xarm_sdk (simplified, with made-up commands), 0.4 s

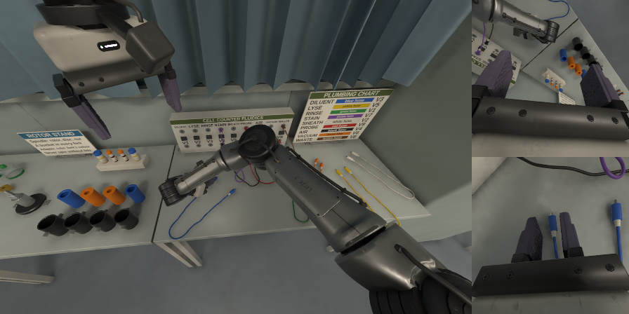R 586 -213 53, 15 -86 -49, -98 -18 0, 27. L 471 -76 478, 0 0 -100, 0 100 0, 94. Base. Camera 220 -51 605, 51 -44 -74, -65 -76 0
right.set_servo_cartesian([585.9, -213.2, 52.7, 179.8, -60.4, -79.6])
right.set_gripper_position(243)
left.set_servo_cartesian([470.5, -76.4, 478.0, -180.0, 0.0, -180.0])
left.set_gripper_position(850)
base.move(0.0, 0.0, 0.0)

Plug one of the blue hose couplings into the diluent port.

right.set_servo_cartesian([590.2, -231.9, 22.1, 179.8, -60.2, -79.3])
left.set_servo_cartesian([470.9, -76.4, 477.4, -180.0, 0.0, -179.9])
